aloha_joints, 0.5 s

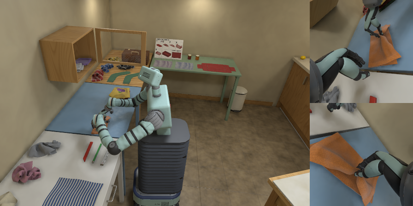R joints 37 31 -27 116 60 -119 84, 497 -153 47, -6 0 -100, 100 0 -6, 2, tips 13 31 106, 18 45 106, 4 45 107. L joints 63 40 -51 101 78 -68 29, 528 20 92, 6 -8 -99, -57 82 -10, 23, tips 13 -21 104, 17 -57 105, 4 -57 105. Torso joints 218. Base. Camera 143 1404 1227, -5 -84 -54, -100 3 5
[1.097, 0.704, -0.886, 1.763, 1.368, -1.189, 0.506, 0.29, 0.013, -0.021, 0.104, 0.017, -0.057, 0.105, 0.004, -0.057, 0.105, 0.638, 0.533, -0.466, 2.020, 1.044, -2.072, 1.474, 0.02, 0.013, 0.031, 0.106, 0.018, 0.045, 0.106, 0.004, 0.045, 0.107, 0.218, 0.000, 0.000, 0.000]

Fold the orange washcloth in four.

[1.097, 0.704, -0.886, 1.763, 1.368, -1.189, 0.506, 0.30, 0.012, -0.021, 0.105, 0.017, -0.057, 0.105, 0.004, -0.057, 0.105, 0.609, 0.535, -0.484, 2.020, 1.009, -2.035, 1.461, 0.00, 0.014, 0.047, 0.101, 0.017, 0.036, 0.103, 0.004, 0.039, 0.104, 0.218, 0.000, 0.000, 0.000]
